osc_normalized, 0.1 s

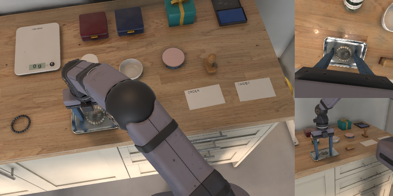R 472 282 17, 0 0 -100, 0 -100 0, 83. Camera 40 133 981, 43 -3 -90, -15 -99 -4

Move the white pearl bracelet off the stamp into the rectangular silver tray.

[0.000, 0.000, 0.050, 0.000, 0.000, 0.000, -0.29]
